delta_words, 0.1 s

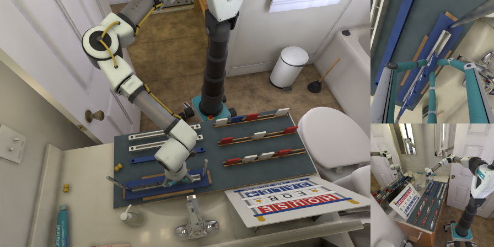R -66 838 188, 0 100 0, 16 0 -99, 27, tips 0 -20 199, 17 10 200, -17 10 199. Base. Camera 945, -4 88 47, 100 5 0

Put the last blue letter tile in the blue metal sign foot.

R right 9 up 36 away 17 tipright 1 open 1t500500500i500500500m501500499 B500500500
